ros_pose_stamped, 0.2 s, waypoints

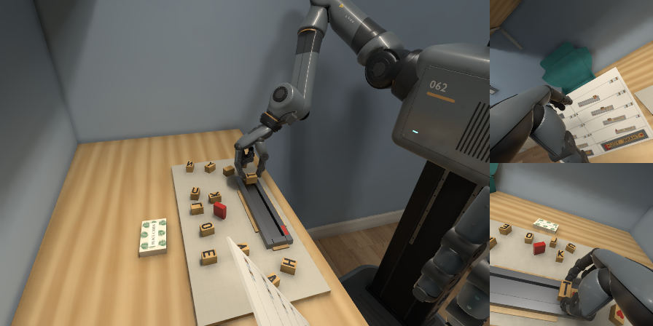R 431 -312 66, 8 30 -95, 88 -47 -7, 13, tips 16 26 123, 25 67 125, 6 45 64, -14 42 57. L 558 210 340, 0 0 -100, -100 0 0, 96, tips 17 13 122, 29 -106 123, 6 -107 125, -18 -107 121. Base. Camera 794 233 509, -45 -72 -53, -86 51 4
right_pose: {position: {x: 0.4310, y: -0.3117, z: 0.0657}, orientation: {x: -0.849, y: -0.505, z: -0.111, w: 0.108}}
right_gripper: {position: 0.0135}
right_thumb: {thumb_x: 0.0165, thumb_y: 0.0259, thumb_z: 0.1232}
right_index: {index_x: 0.0253, index_y: 0.0666, index_z: 0.1247}
right_middle: {middle_x: 0.0056, middle_y: 0.0451, middle_z: 0.0638}
right_ring: {ring_x: -0.0135, ring_y: 0.0424, ring_z: 0.0566}
left_pose: {position: {x: 0.5581, y: 0.2103, z: 0.3404}, orientation: {x: 0.707, y: -0.707, z: 0.000, w: 0.000}}
left_gripper: {position: 0.0960}
left_thumb: {thumb_x: 0.0169, thumb_y: 0.0127, thumb_z: 0.1219}
left_index: {index_x: 0.0291, index_y: -0.1060, index_z: 0.1235}
left_middle: {middle_x: 0.0056, middle_y: -0.1069, middle_z: 0.1246}
left_ring: {ring_x: -0.0180, ring_y: -0.1070, ring_z: 0.1210}
base: {forward: 0.0000, left: 0.0000, turn_left: 0.000}

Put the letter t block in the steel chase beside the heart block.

right_pose: {position: {x: 0.4302, y: -0.3142, z: 0.0581}, orientation: {x: -0.841, y: -0.515, z: -0.120, w: 0.113}}
right_gripper: {position: 0.0000}
right_thumb: {thumb_x: 0.0185, thumb_y: 0.0348, thumb_z: 0.1212}
right_index: {index_x: 0.0244, index_y: 0.0583, index_z: 0.1221}
right_middle: {middle_x: 0.0056, middle_y: 0.0452, middle_z: 0.0638}
right_ring: {ring_x: -0.0133, ring_y: 0.0416, ring_z: 0.0570}
left_pose: {position: {x: 0.5585, y: 0.2106, z: 0.3405}, orientation: {x: 0.707, y: -0.707, z: 0.000, w: 0.000}}
